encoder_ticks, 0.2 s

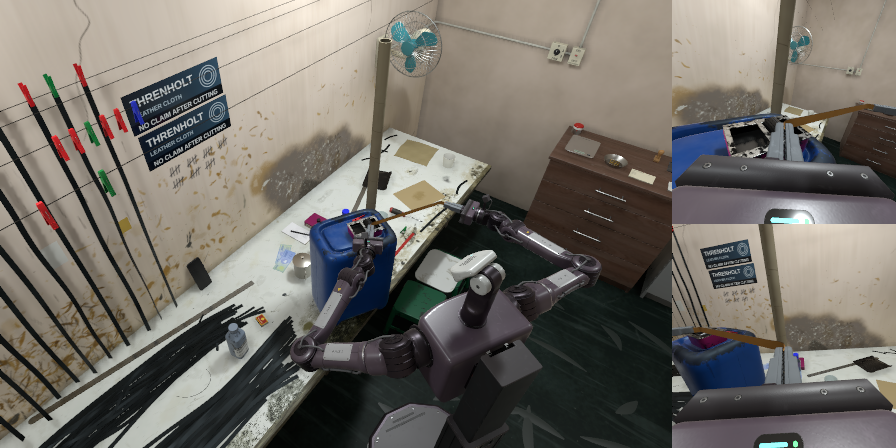R joints 55 89 -63 104 5 21 -91, 615 -336 523, 82 58 -3, 58 -82 -3, 2. L joints 52 47 -51 118 -14 -31 -106, 610 26 530, 83 -56 -8, -55 -83 4, 2. Torso joints 696. Base. Camera -429 654 1706, 66 -30 -69, -41 -91 1
2678,3066,1329,3231,2100,2286,1009,2,2636,2582,1466,3392,1892,1691,842,2,696,0,0,2048

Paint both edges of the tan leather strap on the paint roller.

2676,3070,1330,3225,2102,2291,1013,0,2639,2575,1464,3388,1883,1684,846,0,696,0,0,2048
